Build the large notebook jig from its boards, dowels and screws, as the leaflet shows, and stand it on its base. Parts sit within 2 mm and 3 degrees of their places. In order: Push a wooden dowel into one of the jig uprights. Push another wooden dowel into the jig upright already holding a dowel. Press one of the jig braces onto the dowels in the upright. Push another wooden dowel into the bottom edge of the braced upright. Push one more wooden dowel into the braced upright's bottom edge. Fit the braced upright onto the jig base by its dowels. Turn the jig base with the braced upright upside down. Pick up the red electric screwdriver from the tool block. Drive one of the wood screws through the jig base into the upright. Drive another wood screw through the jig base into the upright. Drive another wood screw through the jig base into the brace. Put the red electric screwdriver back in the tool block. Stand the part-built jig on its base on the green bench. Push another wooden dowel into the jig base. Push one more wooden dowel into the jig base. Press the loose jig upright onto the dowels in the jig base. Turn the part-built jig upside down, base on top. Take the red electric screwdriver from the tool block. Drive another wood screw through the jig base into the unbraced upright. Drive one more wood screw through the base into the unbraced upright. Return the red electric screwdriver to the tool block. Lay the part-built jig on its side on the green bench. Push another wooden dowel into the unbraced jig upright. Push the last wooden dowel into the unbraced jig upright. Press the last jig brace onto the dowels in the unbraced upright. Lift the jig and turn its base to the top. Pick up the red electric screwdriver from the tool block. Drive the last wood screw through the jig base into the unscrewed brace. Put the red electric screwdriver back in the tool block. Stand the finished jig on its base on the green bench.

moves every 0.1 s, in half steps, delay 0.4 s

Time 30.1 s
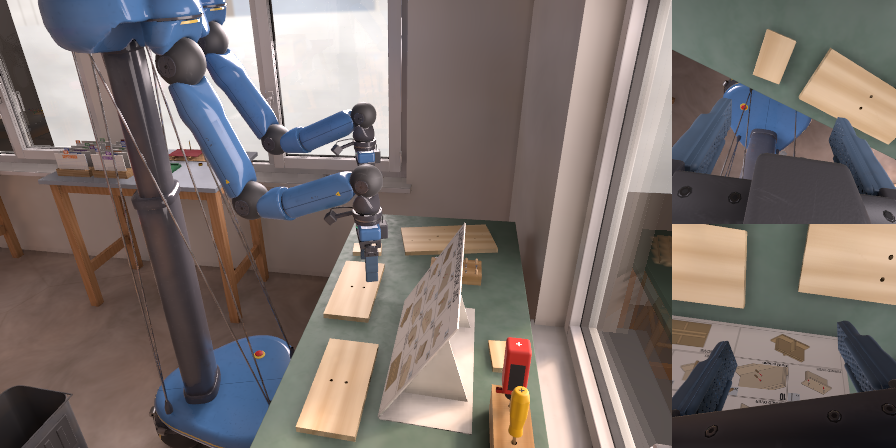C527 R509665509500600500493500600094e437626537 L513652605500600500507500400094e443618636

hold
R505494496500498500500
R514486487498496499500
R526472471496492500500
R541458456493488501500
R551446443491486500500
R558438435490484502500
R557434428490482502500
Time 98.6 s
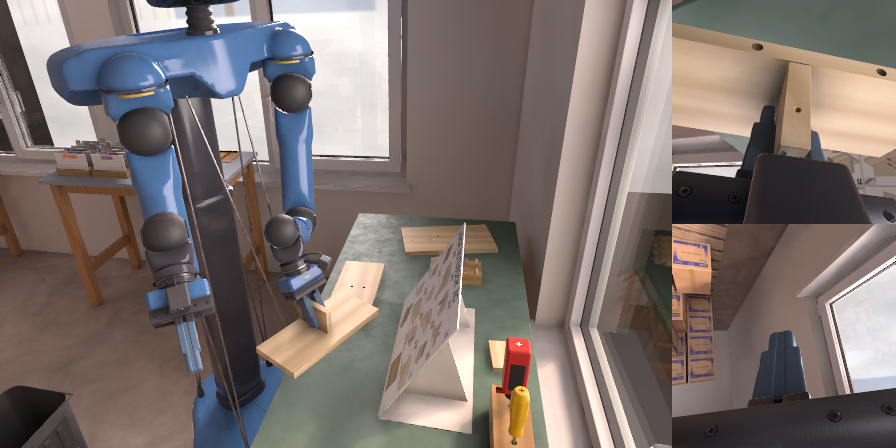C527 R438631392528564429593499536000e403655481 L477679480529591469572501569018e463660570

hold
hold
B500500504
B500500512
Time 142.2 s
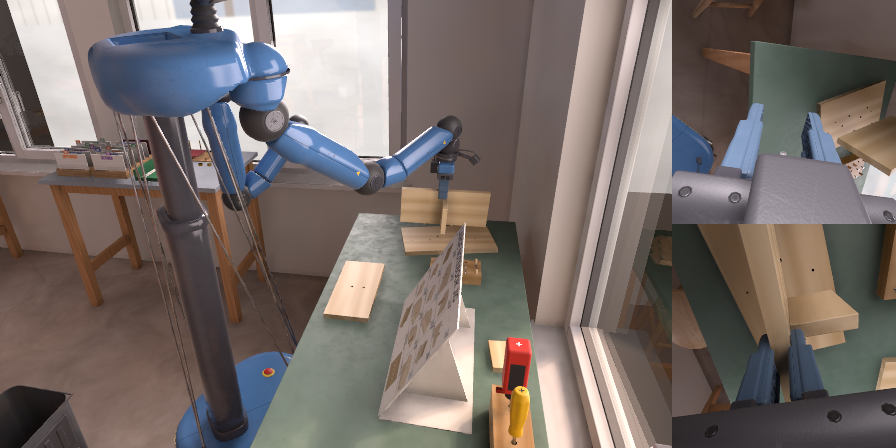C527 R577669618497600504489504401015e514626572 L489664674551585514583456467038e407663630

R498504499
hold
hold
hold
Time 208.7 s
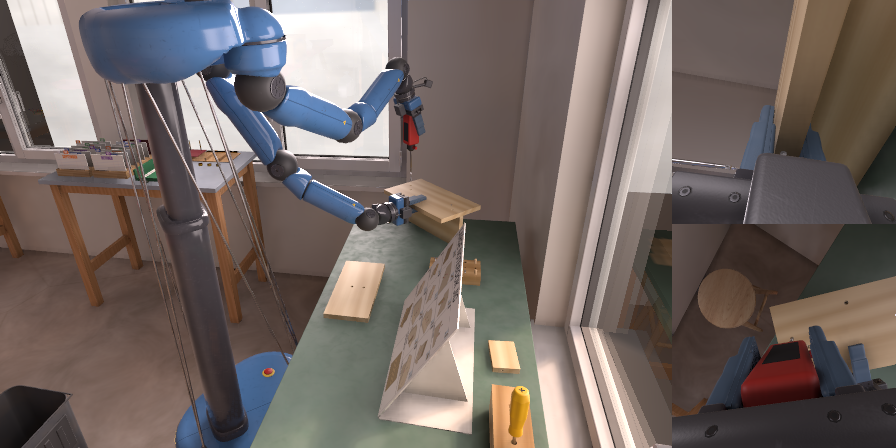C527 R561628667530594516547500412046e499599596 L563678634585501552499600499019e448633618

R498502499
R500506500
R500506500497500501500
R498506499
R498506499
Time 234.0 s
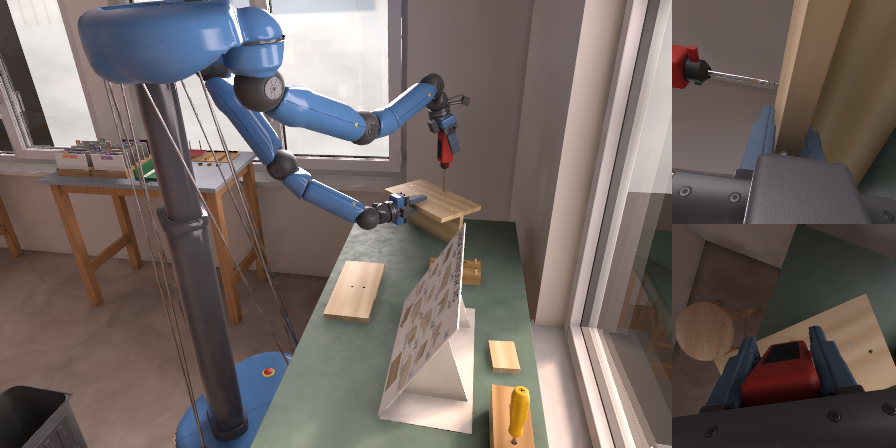C527 R587638647533594510529500404046e511598587 L564678634585502552498600498019e448633618

hold
R496532498
R496534498
hold
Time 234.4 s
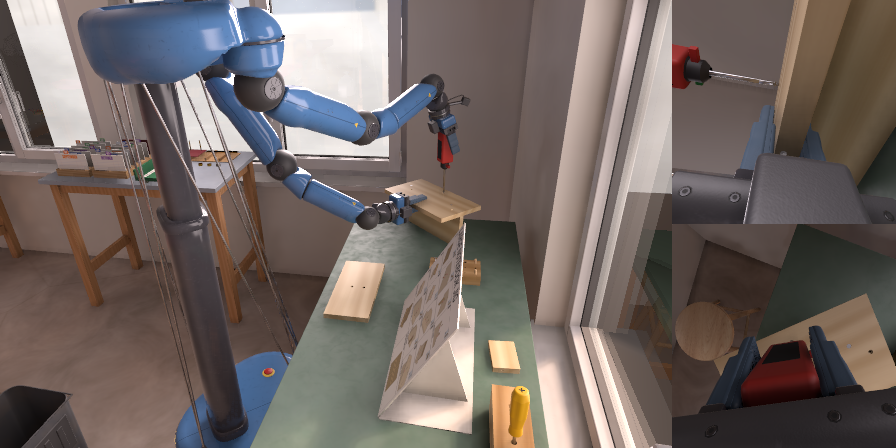C527 R587639646533594511529501404046e511598587 L564678634585502552498600498019e448633618

hold
hold
R496532498
R496534498
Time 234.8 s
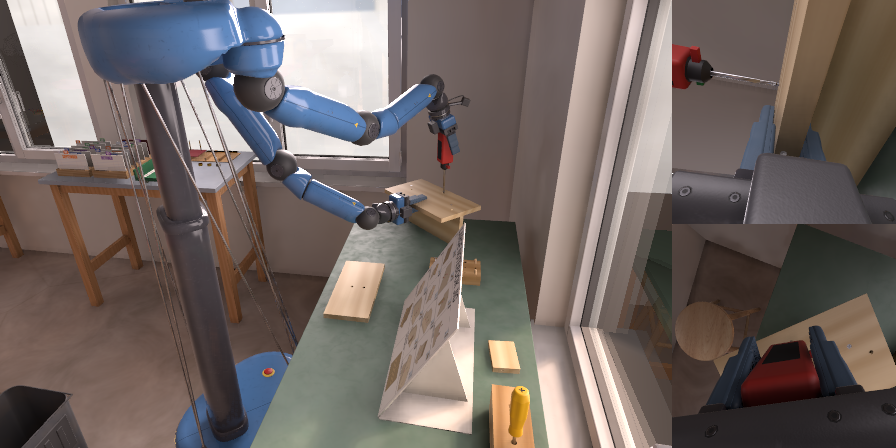C527 R587639646533594511529500404046e511598587 L564678634585502552498600498019e448633618

hold
hold
hold
hold
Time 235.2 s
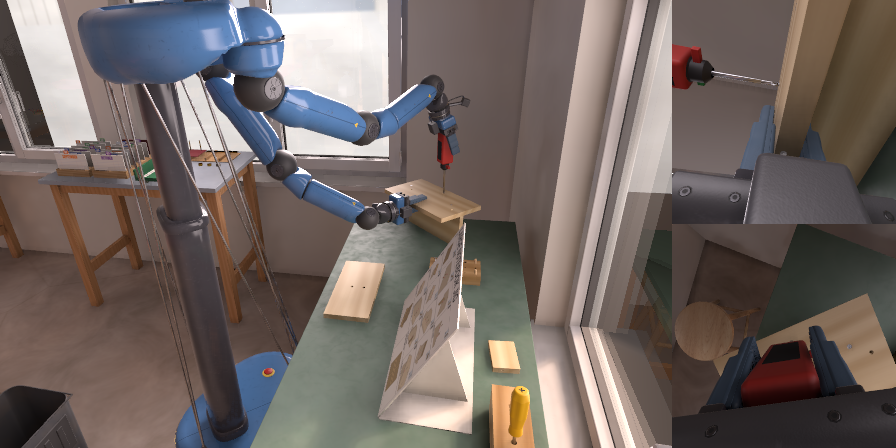C527 R587639647533594511530500404046e511598587 L564678634585503552498600498019e448633618

R497534496
hold
hold
hold
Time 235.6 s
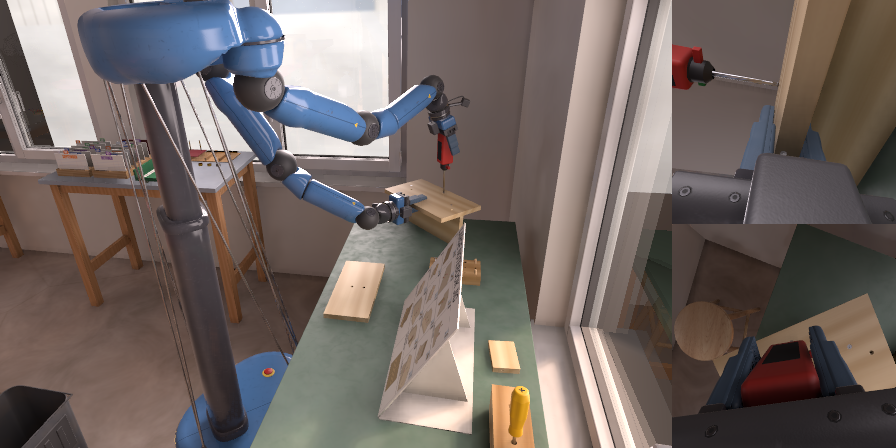C527 R587640647533594511530500405046e511598587 L563678634585503552498600498019e448633618

hold
hold
hold
R496532498
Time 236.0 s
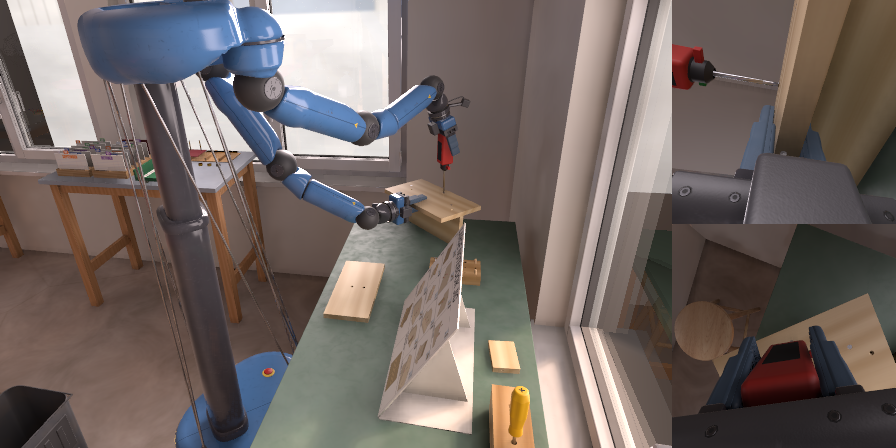C527 R587640646533594511530501405046e511598586 L563678634585503552498600498019e448633618

R496534498
hold
hold
hold
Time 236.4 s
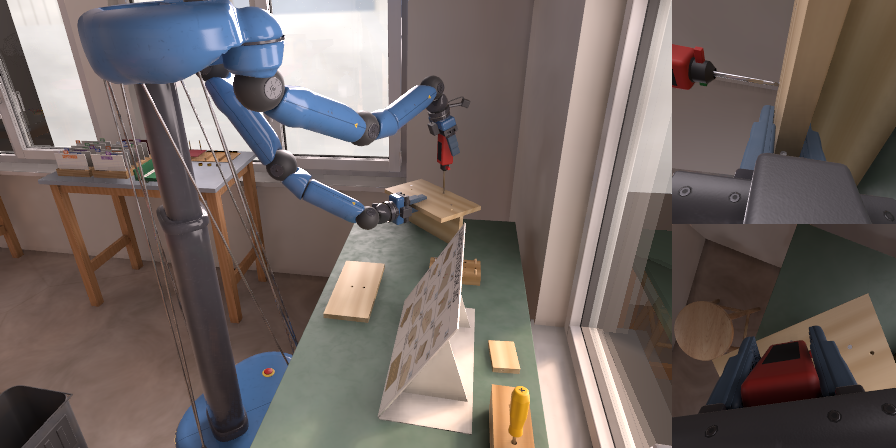C527 R587640646533594511530500405046e511598586 L563678634585503552498600498019e448633618

R497534496
hold
hold
hold
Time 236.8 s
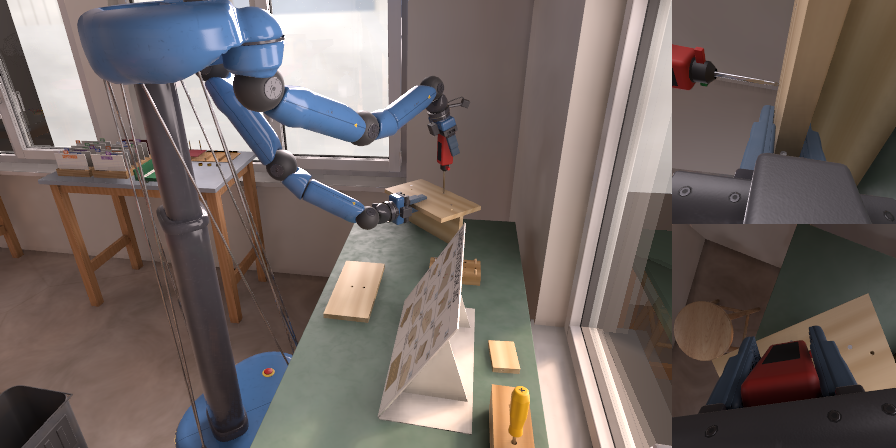C527 R587640647533594511530500405046e511598586 L563678634585503552498600498019e448633618

hold
hold
hold
R497536496
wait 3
R497520496
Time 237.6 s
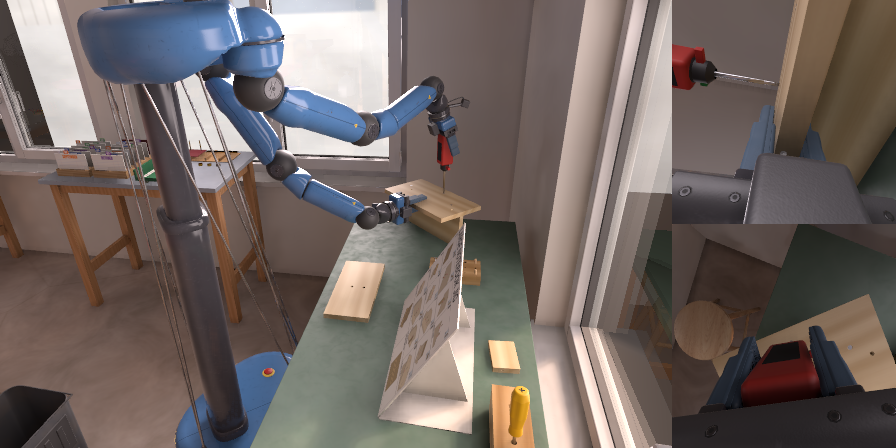C527 R587640646533594511530500405046e511598586 L563678634585503552498600498019e448633618

R497506496
R499494497
R499482497
R502470487500504500500
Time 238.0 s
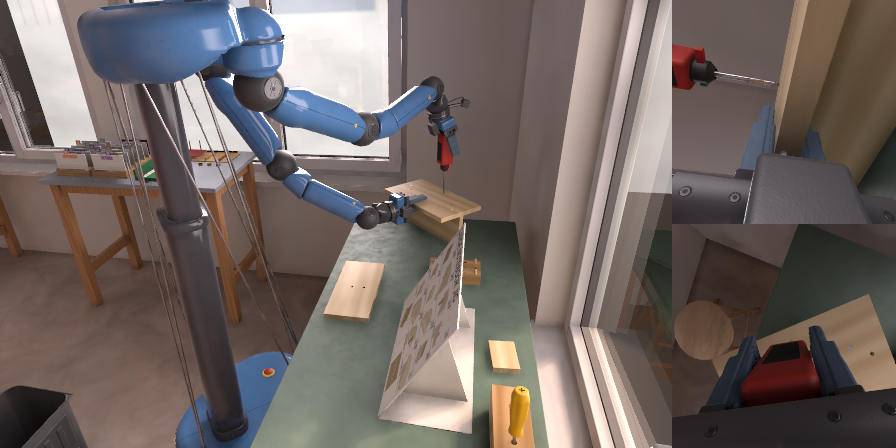C527 R587640646533594511530501405046e511599586 L563678634585503552498600498019e448634618

R508462471498506499500
R519468445497512501500
R529478421499520502500
R535488401497526501500
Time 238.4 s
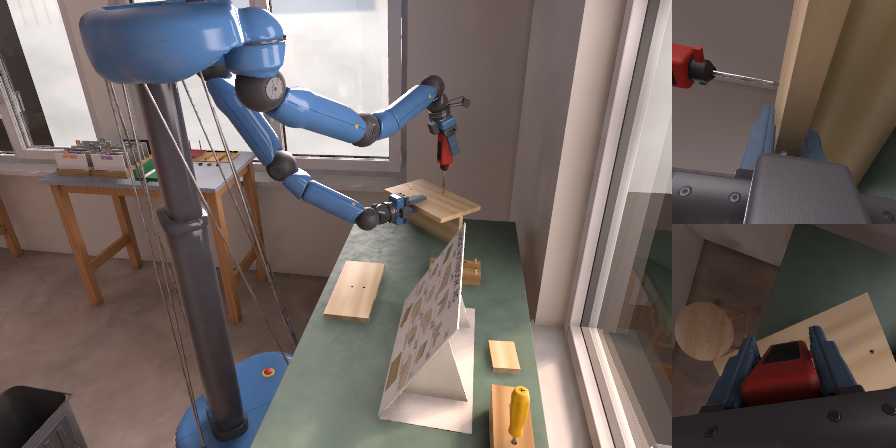C527 R587638646532594510528501404046e511598586 L563678634585502552499600498019e447634618

R538494391497528501500
R536496386497528501500
R534498385497528501500
R530500388497530501500
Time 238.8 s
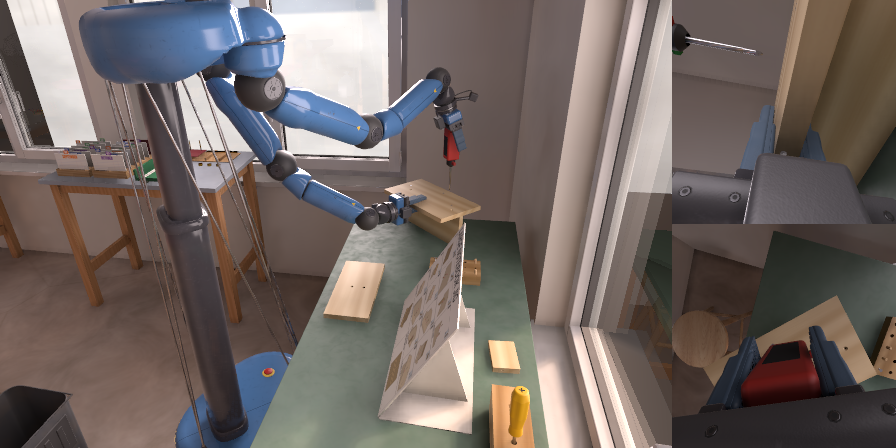C527 R593632632533594505516500401046e514601580 L563678634585502552499600498019e447634618

R529502387498532499500
R525506385498532499500
R521508385499532497500
R516512385501534498500
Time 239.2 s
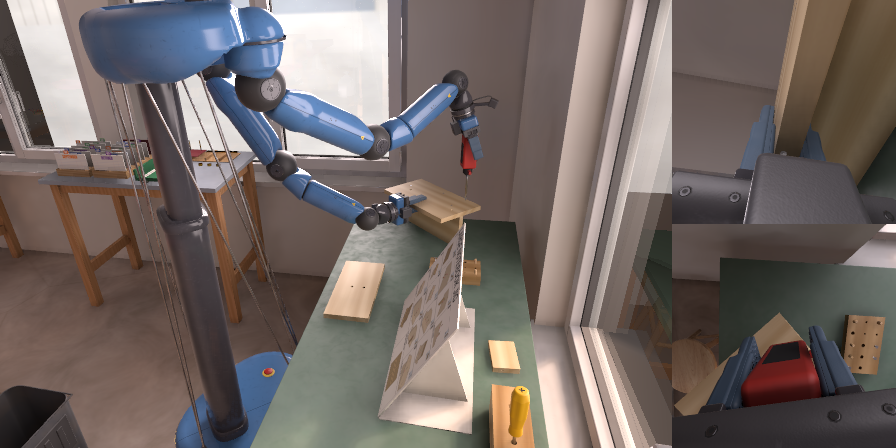C527 R601632607532595496494498400046e518605569 L563678634585502552499600498019e447634618

R513516383503536499500
R507516385503536499500
R502516386501536498500
R496516385501534498500
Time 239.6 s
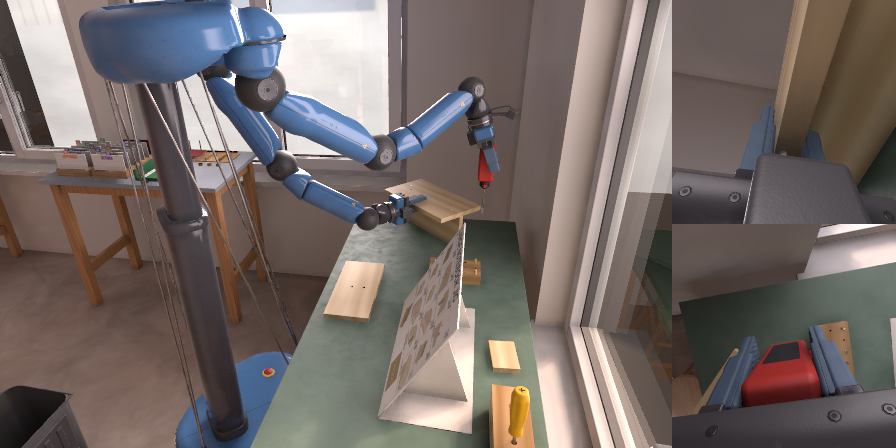C527 R607634581532594488470498405046e520610558 L563678634585502552499600498019e447634618

R489516385503534499500
R484516386502534501500
R481514387502532501500
R478512385502530501500
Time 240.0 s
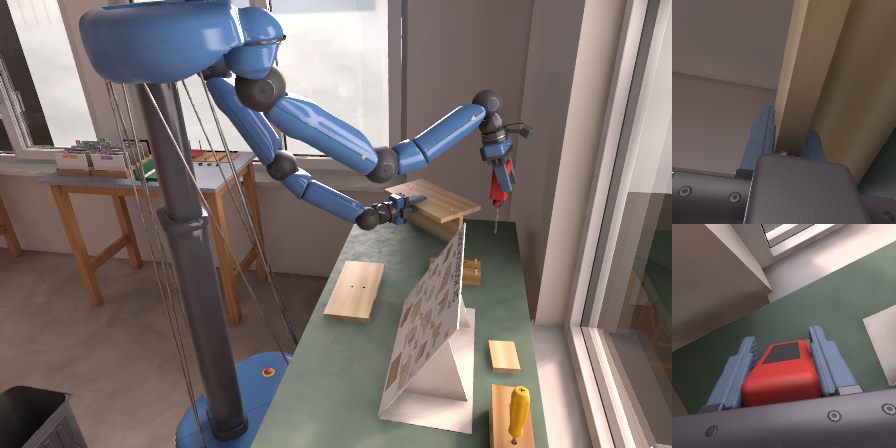C527 R609639555528594481445500417046e520614547 L563678634585502552499600498019e447634618

R475510386502530501500
R472508387502528501500
R471506386500528500500
R470506388499528502500
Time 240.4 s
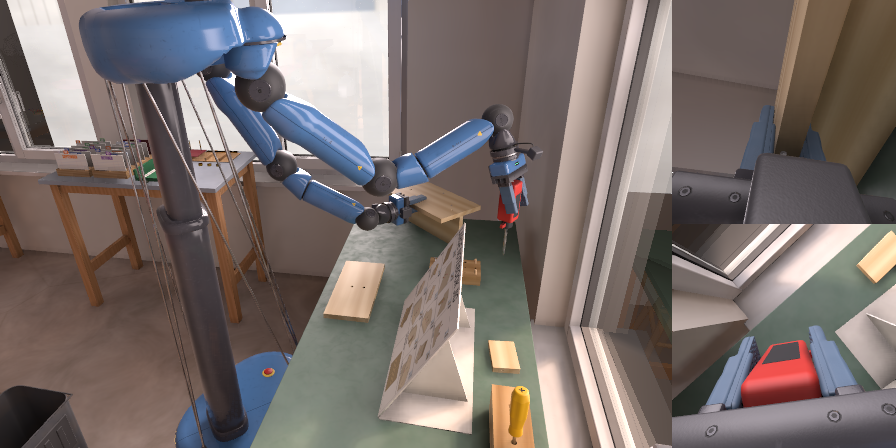C527 R606643529523595477425501433046e518618536 L563678634585502552499600498019e447634618

R468504387499528502500
R468502387499528502500
R467502389499526502500
R467500389500526500500
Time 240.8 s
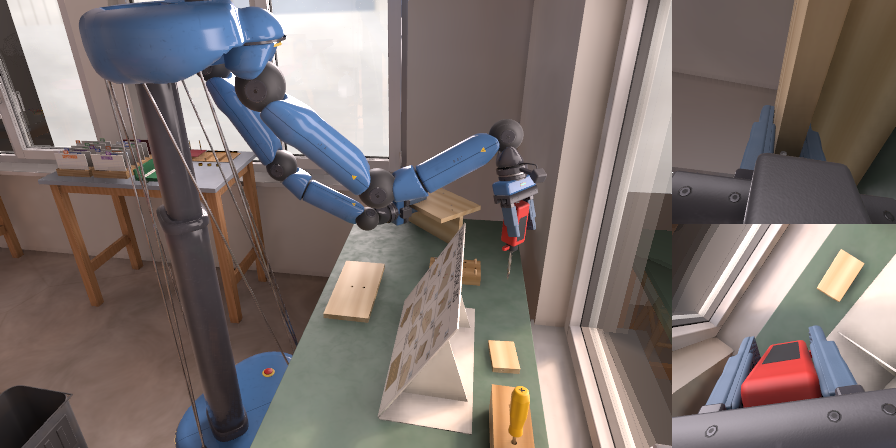C527 R600645504517595473413502451046e516619525 L563678634585502552499600499019e448634618

R464500390500528500500
R464498390499528502500
R462498389499528502500
R462498391498528499500
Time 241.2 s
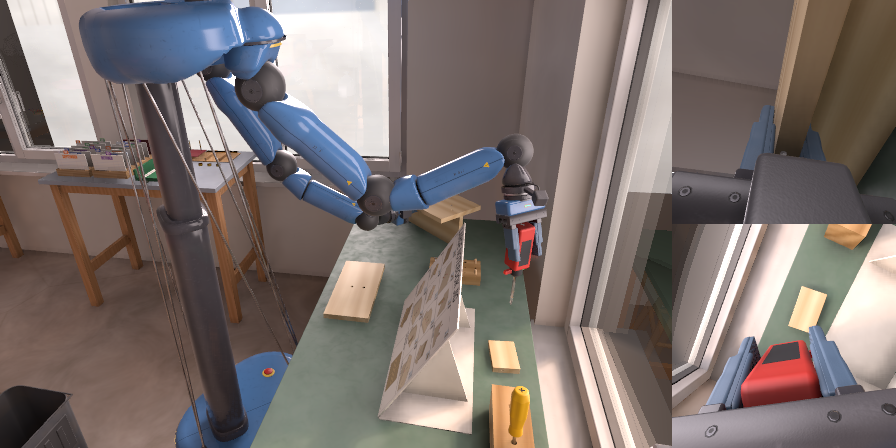C527 R593647479509595470404500471046e515618514 L563678634585502552499600498019e448634618

R462498391498530499500
R459496391497532501500
R456498397497532501500
R460502412498528499500
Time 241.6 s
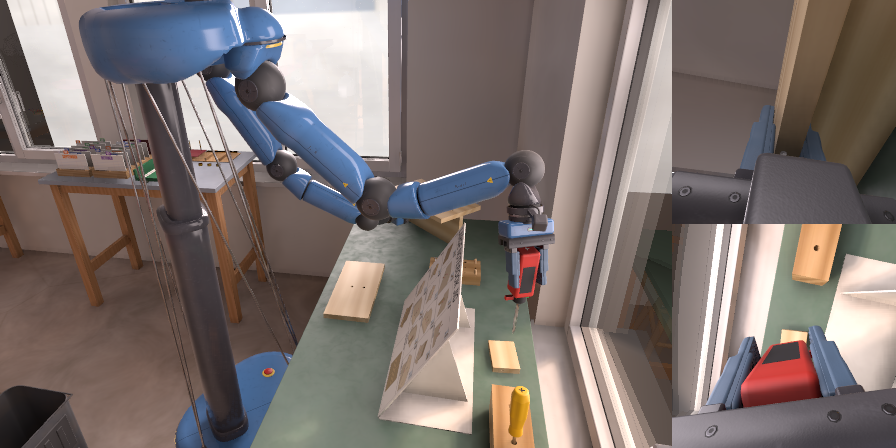C527 R585647453502595469400499492046e514614502 L563678634585502552499600498019e448634618

R467504429498522499500
R477504457498514499500
R488504480500508500500
R495502493
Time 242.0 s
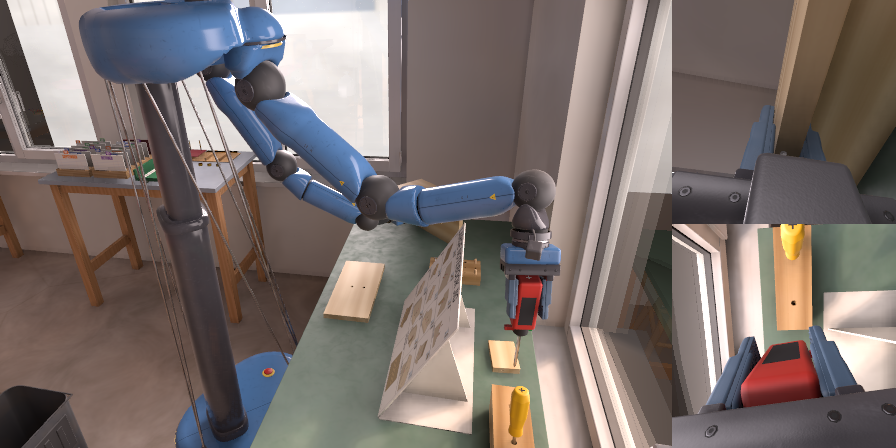C527 R577648430494594468401499517046e514607490 L563678634585502552499600499019e448634618

hold
hold
R496500498499498497500
R496508495
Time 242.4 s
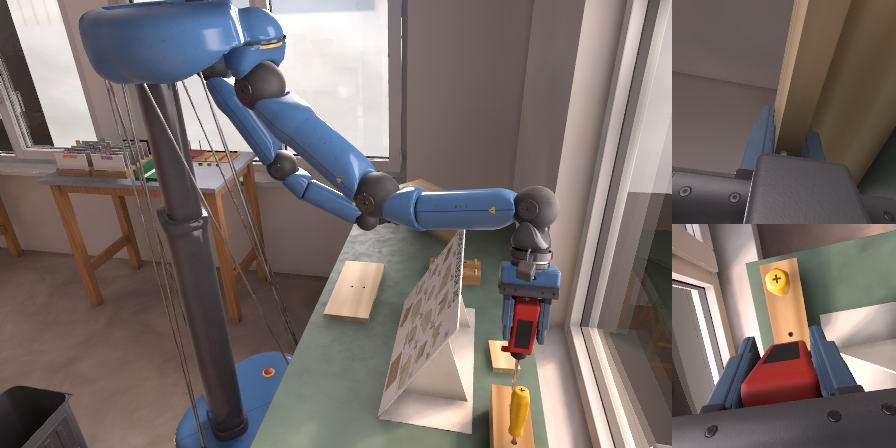C527 R573650421491594468404499526046e514604487 L563678634585502553499600498019e448634618

R495516493501498498500
R496522494498496499500
R496524498
R497524501
